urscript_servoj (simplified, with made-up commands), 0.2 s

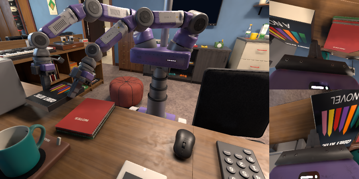R joints 27 66 -2 47 -12 51 -23, 591 -433 66, 15 3 -99, 0 100 3, 0. L joints -52 99 -33 44 -19 20 69, 590 -277 65, 65 -16 -74, 11 99 -12, 0. Torso joints 241. Camera 968 182 364, -83 -33 -45, -38 92 2
right: servoj([0.4688, 1.1510, -0.0434, 0.8288, -0.2169, 0.8852, -0.3950])
right: rq_move(255)
left: servoj([-0.9104, 1.7361, -0.5721, 0.7723, -0.3311, 0.3551, 1.1971])
left: rq_move(255)
set_torso([0.241])

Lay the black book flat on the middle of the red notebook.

right: servoj([0.4660, 1.1467, -0.0270, 0.8392, -0.2034, 0.8941, -0.4035])
right: rq_move(254)
left: servoj([-0.9139, 1.7275, -0.5594, 0.7726, -0.3306, 0.3309, 1.1879])
left: rq_move(254)
